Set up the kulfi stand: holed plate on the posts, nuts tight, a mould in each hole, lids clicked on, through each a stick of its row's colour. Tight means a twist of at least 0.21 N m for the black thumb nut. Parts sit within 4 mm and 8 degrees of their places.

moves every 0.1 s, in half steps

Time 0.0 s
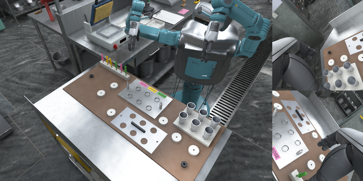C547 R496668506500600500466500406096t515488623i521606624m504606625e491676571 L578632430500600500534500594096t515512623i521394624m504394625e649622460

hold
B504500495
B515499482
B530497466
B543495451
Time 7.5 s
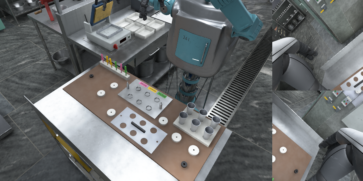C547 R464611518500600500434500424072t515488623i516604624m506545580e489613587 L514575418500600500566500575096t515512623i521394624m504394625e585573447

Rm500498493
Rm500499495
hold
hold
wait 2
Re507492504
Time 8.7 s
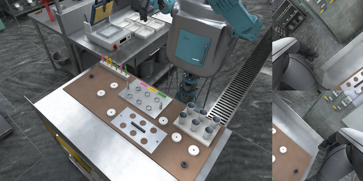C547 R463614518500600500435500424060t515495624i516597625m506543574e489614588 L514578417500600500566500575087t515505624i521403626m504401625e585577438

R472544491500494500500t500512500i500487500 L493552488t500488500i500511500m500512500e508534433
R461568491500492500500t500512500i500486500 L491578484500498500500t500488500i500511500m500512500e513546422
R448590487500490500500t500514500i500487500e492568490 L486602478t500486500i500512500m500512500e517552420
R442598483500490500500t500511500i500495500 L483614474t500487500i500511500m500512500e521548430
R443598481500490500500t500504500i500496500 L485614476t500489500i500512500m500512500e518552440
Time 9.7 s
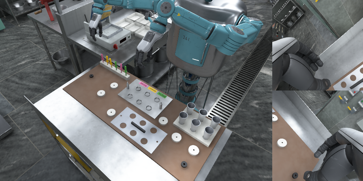C547 R436659510500600501449501414022t516521624i516571625m506543573e488635585 L507630406500600499564500577031t515477624i521431626m504431625e590605408

R442594486499492502500t499497500m500500501 L487612477502498501500t500499500i500501500m500501500
R441594484499492502500 L485610476t500496500i500502500m500501500
R442598483499490502500 L484610477t500500501i500498500m500499500
R446598483499488502500 L484610477
R452602485500490500500 L485610476500498500500t500501500e496552502
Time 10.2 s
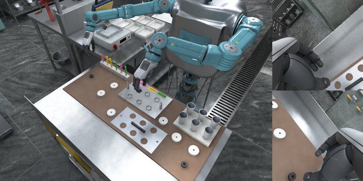C547 R421685506500600500457500410027t515518624i515576625m506544574e484647573 L503659400500600500563500577027t515474625i521432625m504432625e590622406

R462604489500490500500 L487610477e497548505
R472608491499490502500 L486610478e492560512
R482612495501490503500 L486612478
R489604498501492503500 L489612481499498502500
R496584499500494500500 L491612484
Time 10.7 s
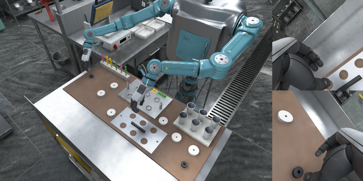C547 R415714504500600500466500406027t515518624i515576625m506544574e484659557 L499689394500600500562500578028t515475624i521432625m504431625e588637409

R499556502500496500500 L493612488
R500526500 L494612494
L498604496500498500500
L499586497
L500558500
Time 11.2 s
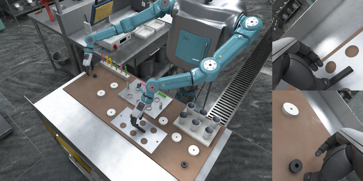C547 R415721504500600500468500405027t515518624i515576625m506544574e484660553 L498717392500600501562499579028t515475624i521432625m504431625e584650420

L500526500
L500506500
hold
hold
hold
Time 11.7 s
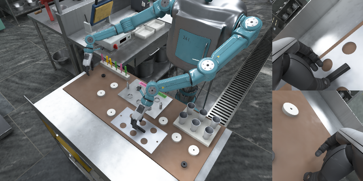C547 R415721504500600500468500405027t515518624i515576625m506544574e484660553 L498721392500600500562500579028t515475624i521432625m504431625e583652422

hold
R522500500500490500500 L500516500t500495500i500504500m500504500
R548500501500482500500 L498530499
R573500503500474500500 L499538502t500495500i500504500m500504500
R586500505500470500500 L499536502t500496500i500504500m500504500
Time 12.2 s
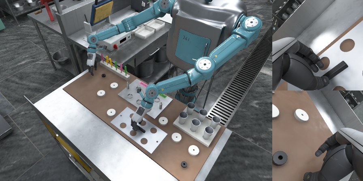C547 R424721504500600500479500402027t515518624i515576625m506544574e487663561 L498726392500600500562500579020t516470624i521436625m504435625e581653426

R578500502500474500500 L499528502t500496500i500504500m500504500
R559500501498480499500 L500518500t500496500i500504500m500504500e476496547
R532500499499488497500 Lt499496500i500504500m500504500e484496530
Lt499496500i500504500m500504500
R501500498 Lt500501500i500505500m500505500
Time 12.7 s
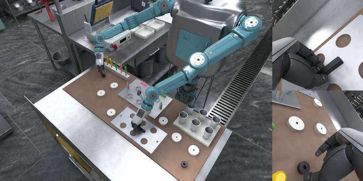C547 R436721504500600501494501400027t515518624i515576625m506544574e491663570 L498730393500600500562500579010t515466625i521441625m504440625e576653435

Lt500498499i500501500m500501500
Lt502483494i499508497m500504498
L500498500t503469486i499517492m500508495e504502493
L497484501t505461480i499523488m500512494e522500457
L499468502e533496433
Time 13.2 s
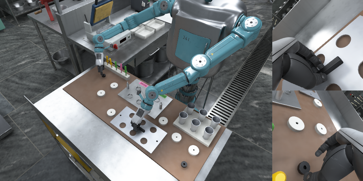C547 R436721504500600500494500400027t515518624i515576625m506544574e491663570 L498728393500600500562500579006t515463624i520443625m503442625e578654432

L502458504i499524488m501513494e533488440
L504432519e532478437
L507414540t505464481e533470436
L512422565e526472450
L516444588e516484472
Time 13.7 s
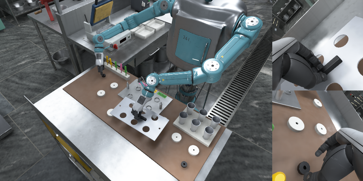C547 R436721504500600500494500400027t515518624i515576625m506544574e491663570 L500712403500600500561500579005t515463624i519442625m504442625e587649416

L517468600e506496492
L518482606e498502503
L519490609e490508515
L518492610e484510523
L516492609e480510530
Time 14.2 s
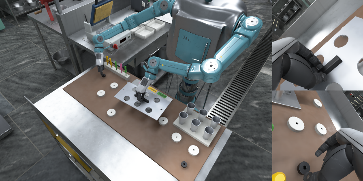C547 R436721504500600500494500400027t515518624i515576625m506544574e491663570 L505708431500600500561500579005t515463624i519442625m504442625e586650417

L517494608e477510535
L514502587e484520535
L510514560e492532533
L506514531
L502504511
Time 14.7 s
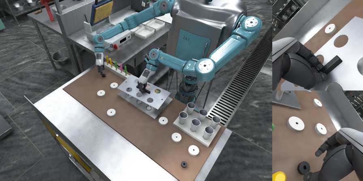C547 R436721504500600500494500400027t515518624i515576625m506544574e491663570 L507710448500600500561500579005t515463624i519442625m504442625e583655425

hold
Lt504464481i500525487
hold
L502498501499504502500
L502500501498508503500
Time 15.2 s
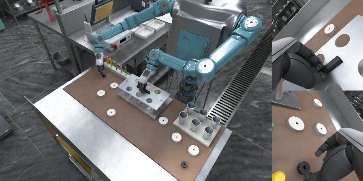C547 R436721504500600500494500400027t515518624i515576625m506544574e491663570 L507710448499600500563501578005t515463624i521443625m504442625e583655425

L503502502498510503500
L503500502499510504500
L502498501501508503500
hold
hold
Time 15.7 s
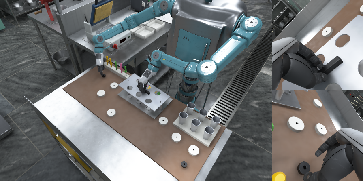C547 R436721504500600500494500400027t515518624i515576625m506544574e491663570 L508711448497600499568502574005t515463624i521443625m504442625e585656423

hold
L500498500498498499500
L500498500497492498500
L500498500497490498500
L500502500
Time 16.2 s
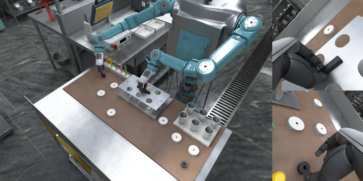C547 R436721504500600500494500400027t515518624i515576625m506544574e491663570 L508711448499600497564503577005t515463624i521443625m504442625e584656424

L500506500
L500508500
L500508500t503465482i498524488m501513493e506516506
L500508500e509522508
L500508500
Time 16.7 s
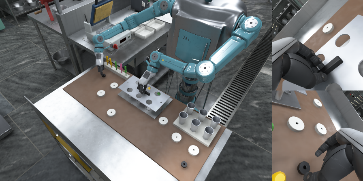C547 R436721504500600500494500400027t515518624i515576625m506544574e491663570 L508714448499600497564503577005t515463624i522443625m504442625e585659426

L500508500
L502508501
L500508500
L500506500
L500502500
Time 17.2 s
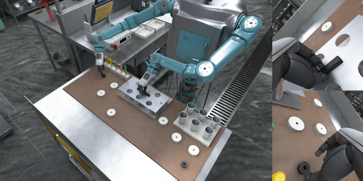C547 R436721504500600500494500400027t515518624i515576625m506544574e491663570 L508716448498600497564503577005t515463624i522443625m504442625e585661427

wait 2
Lt501477491i498515494m500508496
Lt500496499i500503499m500502499
Lt500501500i500499500m500499500
Lt500501500i500499500m500499500
Lt500501500i500498500m500498500
L500498500t500502500i500498500m500498500
L500482500t500508500i500493500m500493500
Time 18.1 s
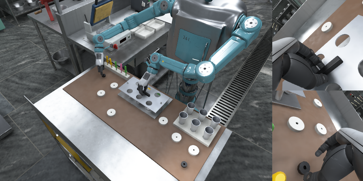C547 R436721504500600500494500400027t515518624i515576625m506544574e491663570 L508716448499600497564503577012t515466625i522440626m504439626e585661427

L500466500503500499500t500513500i500488500m500488500
L500460500504500498500t500515500i499485500m500486500
L500464500504498498500i499490500
L500478500
L500492500501500498500
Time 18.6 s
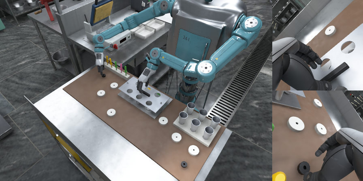C547 R436721504500600500494500400027t515518624i515576625m506544574e491663570 L508708448499600500563501577043t515482625i521424626m504424626e584658425

hold
hold
hold
Lt500503501i499495501m500505498
Lt500512501i498486501m501520487
Lt500522500i496479500m501528471
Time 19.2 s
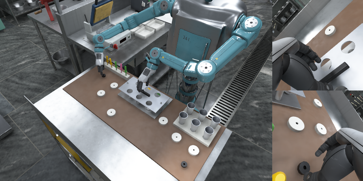C547 R436721504500600500494500400027t515518624i515576625m506544574e491663570 L508708448500600500564500577049t515490626i520414627m505437617e584658425

Lt500525498i495479498m502526458
Lt500518497i496484497m501513465
Lm501504479
hold
hold
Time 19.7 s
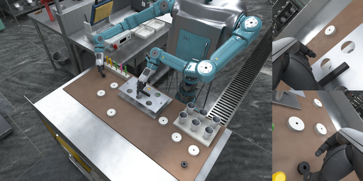C547 R436721504500600500494500400027t515518624i515576625m506544574e491663570 L508708448500600500564500577071t515512623i515395624m506457575e584658425

Lm500500499
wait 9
L507488483500504500500t500494502i500502501
L517480461500508500500t500487502i500507502
L528490430500508500500t500484501i500512501
L538506407500510500500i500513500e561492430
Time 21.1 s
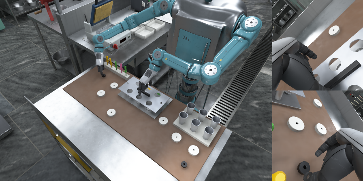C547 R436721504500600500494500400027t515518624i515576625m506544574e491663570 L511705440500600500567500574055t515500625i515403626m506456575e589657418

L542516398500510500500t500491500i500510500e572490428
L543516396500512500500t500489500i500510500e574492436
L543516399500512500500t500493500i500512500e575492445
L542516398500510500500t500495500i500511500e574490451
L543516396500510500500t500497500i500504500e571488458
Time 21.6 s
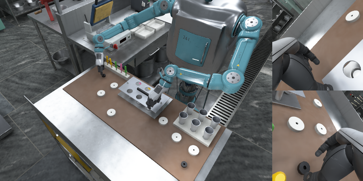C547 R436721504500600500494500400027t515518624i515576625m506544574e491663570 L522709413500600499574501567033t515488625i515421625m506456575e609654401

L543516396500510500500i500502500e569486465
L543516396500510500500t500497500i500501500
L542518398500510500500t500501500
L542516398500512500500t501494499i501508499m500500499
L543516396500512500500t500498500i500501500m501500500
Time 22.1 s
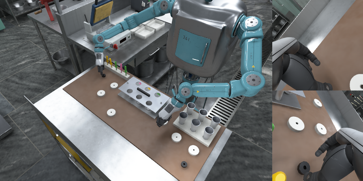C547 R436721504500600500494500400027t515518624i515576625m506544574e491663570 L534714385500600500581500559029t515485624i515425625m506457574e625651394

L543516396500510500500t500495499i500504499m500500499
L543516399500510500500t500501500i500496500m500500501e527482489
L542516398500510500500t500501500i500497500e516482491
L543516396500510500500
L543516396500512500500
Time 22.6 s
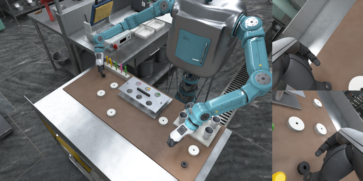C547 R436721504500600500494500400027t515518624i515576625m506544574e491663570 L545718358500600500586500551027t515482624i516424625m506457575e631647392

L541514402499512502500
L534512417499510502500
L526512436
L513508466498504499500
hold
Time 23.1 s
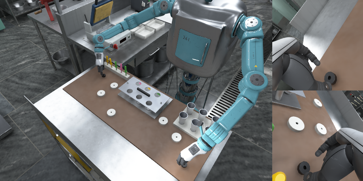C547 R436721504500600501494501400027t515518624i515576625m506544574e491663570 L553721339500600500589500545027t515483624i516424625m506457575e625650394

hold
hold
R500516500t500505500i500496500 L500514500t500495500i500504500
R502530501 L500530500
R502538501i500496500 L500538500t500495500i500504500
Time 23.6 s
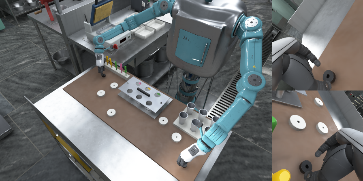C547 R437724504500600500494500400023t515521624i515573625m506543574e492664569 L553724338500600500590500544023t515479624i516426625m506457575e623652395

R500536500t500504500i500496500 L498536499t500496500i500504500
R500528500i500496500 L500528500t500497500i500504500
R500518500t500503500i500496500 L500518500t500497500i500504500
R500508500499500502500t500504500i500496500 Lt500496500i500504500
Ri500496500 L500504500i500504500
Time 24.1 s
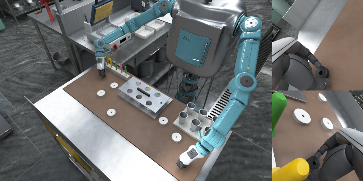C547 R436731504500600500494500400016t515525624i515568625m506543574e492667566 L553731338500600500590500544015t515475624i516432625m506457575e618655398

Rt500499500i500501500 Lt500496500i500504500
R501498498t501506499i501494499m500500499 L499496502t500498499i500502499m500500499
R505478496t501514496i502486496m500500497 L496480514t501490497i501509497m500500497
R514456490t502519494i503481494 L491466532t501483495i502516495
R537450474500498500500m500500497e497478529 L487466566t501482495i502518495m500500497e568464471
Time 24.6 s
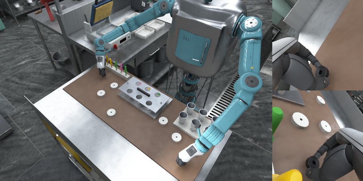C547 R438726503500600500494500400013t515527624i516566625m506544572e492665569 L552727341500600499590500544012t515472624i516434625m506456572e624653395

R560456456t501518495i502482494m500500497 L480474595502498501500m500500497e560464475
R572464447500496500500t501516496i501484495m500500497 L478478608t502482495m500500497e546476485
R577470443t502517495i502482494m500500497 L476478609m500500497
R579474440499498497500m500500497 L475476606m500500497
R579476440499498497500m500500497 L474476608
